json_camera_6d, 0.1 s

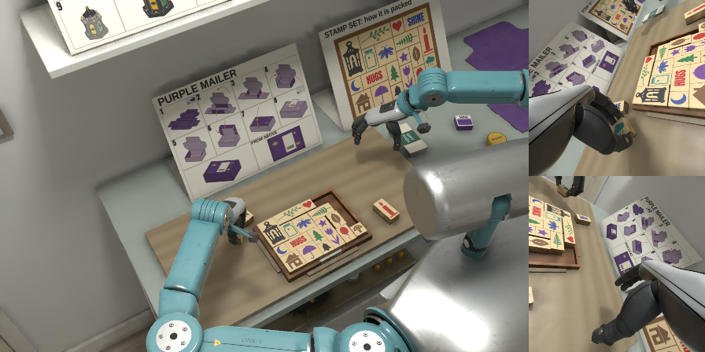R 288 -85 1435, 5 65 76, -95 -21 24, 84, tips 15 -3 124, 21 96 125, 4 96 125. L -65 133 1323, 4 66 75, -18 75 -64, 27, tips 15 -24 124, 21 -66 125, 4 -66 126. Base. Camera 1182, -5 -65 -76
{"right": {"position": [0.288, -0.085, 1.435], "rotation": [-0.317, 0.729, -0.606, -0.947, -0.209, 0.243], "gripper": 0.084, "thumb": [0.015, -0.003, 0.124], "index": [0.021, 0.096, 0.125], "middle": [0.004, 0.096, 0.125]}, "left": {"position": [-0.065, 0.133, 1.323], "rotation": [0.982, 0.110, -0.153, -0.183, 0.746, -0.640], "gripper": 0.027, "thumb": [0.015, -0.024, 0.124], "index": [0.021, -0.066, 0.125], "middle": [0.004, -0.066, 0.126]}, "base": [0.000, 0.000, 0.000]}

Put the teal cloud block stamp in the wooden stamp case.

{"right": {"position": [0.288, -0.086, 1.435], "rotation": [-0.317, 0.729, -0.606, -0.947, -0.210, 0.243], "gripper": 0.084, "thumb": [0.015, -0.003, 0.124], "index": [0.021, 0.096, 0.125], "middle": [0.004, 0.096, 0.125]}, "left": {"position": [-0.005, 0.118, 1.332], "rotation": [0.998, -0.015, -0.059, -0.027, 0.755, -0.655], "gripper": 0.012, "thumb": [0.016, -0.035, 0.122], "index": [0.021, -0.059, 0.123], "middle": [0.004, -0.062, 0.124]}, "base": [0.000, 0.000, 0.000]}
